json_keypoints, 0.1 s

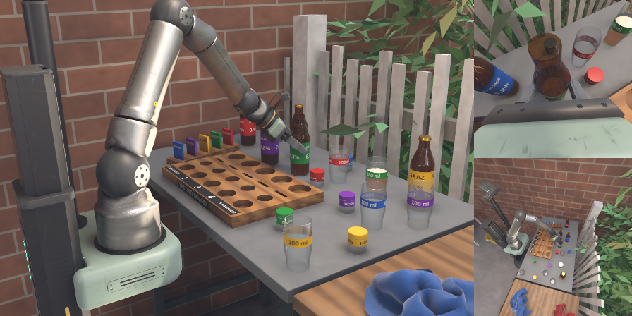R 622 122 85, 67 -32 -67, -43 -90 0, 57. Base. Camera -235 -1000 522, 47 83 -32, 86 -50 -3
{"arm": {"points": [542.1, 160.8, 166.1, 638.8, 157.1, 85.3, 605.5, 87.5, 85.5]}, "base": [0.0, 0.0, 0.000]}

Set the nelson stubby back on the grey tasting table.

{"arm": {"points": [542.0, 160.8, 166.4, 640.8, 161.6, 85.5, 603.2, 82.9, 85.7]}}
